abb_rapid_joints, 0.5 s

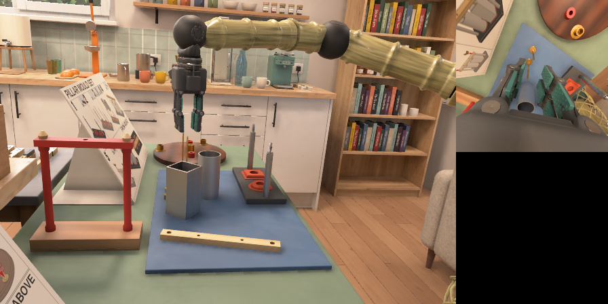R joints 107 21 73 66 109 87 -80, 929 -83 166, 0 0 -100, -85 -53 0, 32. Torso joints 530. Camera 692 850 378, 13 -95 -28, -99 -15 7
MoveAbsJ [106.8,21.1,73.1,65.9,108.6,87.2,-79.8], vmax, fine, tool0;
g_MoveTo 32.2;
Set_torso [530.4];

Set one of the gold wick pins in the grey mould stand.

MoveAbsJ [105.1,20.9,72.5,66.1,107.8,85.3,-78.9], vmax, fine, tool0;
g_MoveTo 20.2;
